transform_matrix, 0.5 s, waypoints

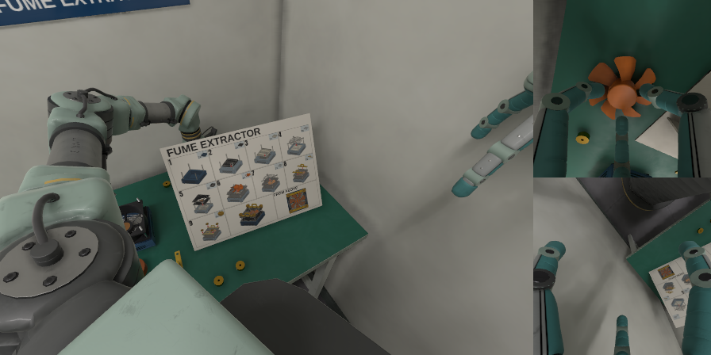R 449 -56 432, 0 0 -100, 0 100 0, 142, tips 0 -82 147, 71 41 147, -71 41 147. L 429 613 39, 0 0 -100, 55 -84 0, 50, tips 0 33 146, 29 -16 147, -28 -17 146. Base. Head 38 46. Camera 89 52 644, 54 43 -72, 62 -79 0
right matrix: -1.000 0.003 -0.003 0.449 0.003 1.000 0.000 -0.056 0.003 0.000 -1.000 0.432; gripper: 0.142; thumb: 0.000 -0.082 0.147; index: 0.071 0.041 0.147; middle: -0.071 0.041 0.147
left matrix: 0.838 0.546 -0.002 0.429 0.546 -0.838 0.001 0.613 -0.001 -0.002 -1.000 0.039; gripper: 0.050; thumb: 0.000 0.033 0.146; index: 0.029 -0.016 0.147; middle: -0.028 -0.017 0.146
base: 0.000 0.000 0.000
head: 0.663 0.804

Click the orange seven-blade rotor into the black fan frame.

right matrix: -1.000 0.003 -0.002 0.449 0.003 1.000 0.001 -0.056 0.002 0.001 -1.000 0.433
left matrix: 0.840 0.543 0.003 0.428 0.543 -0.840 -0.002 0.612 0.001 0.003 -1.000 0.026; gripper: 0.051; thumb: 0.000 0.032 0.146; middle: -0.029 -0.016 0.146
